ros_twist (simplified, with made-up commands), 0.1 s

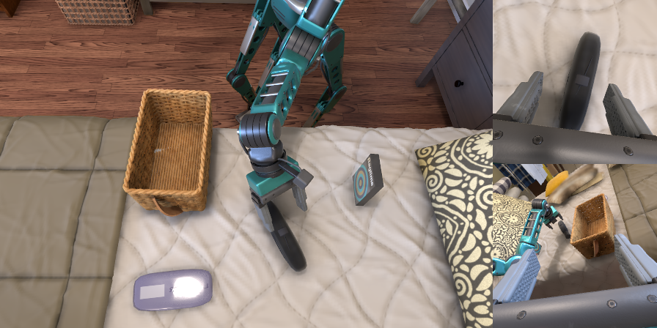R 435 -94 1041, 30 91 -28, 84 -39 -38, 94. L 448 543 798, 2 56 -83, 100 -3 0, 76. Camera 647 662 1443, -27 -36 -89, -83 55 3

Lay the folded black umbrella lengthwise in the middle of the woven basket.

right_twist: {linear: {x: 0.000, y: 0.000, z: 0.000}, angular: {x: 0.00, y: 0.00, z: 0.00}}
right_gripper: {position: 0.094}
left_twist: {linear: {x: 0.030, y: 0.046, z: -0.137}, angular: {x: -0.04, y: 0.00, z: -0.22}}
left_gripper: {position: 0.076}
